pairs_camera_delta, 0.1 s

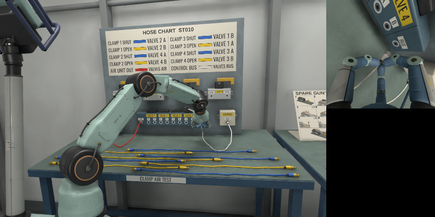R 225 103 1336, 18 59 79, 91 -41 10, 6, tips 0 -10 133, 12 7 130, -7 6 133. Base. Camera 463, -4 -98 -19

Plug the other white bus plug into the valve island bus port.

position x=+0 y=+1 z=+1 rotation rx=+0.0 ry=+0.5 rz=+0.1 grip=-6 thumb thumb_x=+0 thumb_y=+4 thumb_z=-2 index index_x=+0 index_y=+0 index_z=+0 middle middle_x=+4 middle_y=-4 middle_z=-3
